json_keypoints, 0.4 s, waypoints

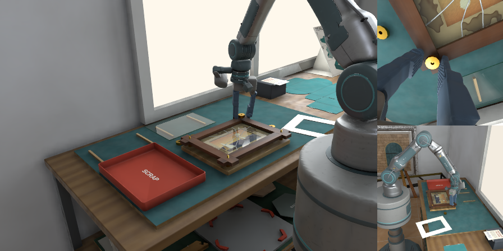R 565 3 72, 3 5 -100, 47 88 6, 32. Base. Camera -416 672 557, 83 -39 -40, -45 -89 -6
{"arm": {"points": [561.7, -2.6, 191.5, 552.8, -19.7, 70.2, 577.4, 26.0, 73.1]}, "base": [0.0, 0.0, 0.000]}

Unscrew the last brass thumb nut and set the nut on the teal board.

{"arm": {"points": [565.6, -7.5, 191.9, 546.5, -10.5, 70.6, 598.1, -4.2, 73.5]}}
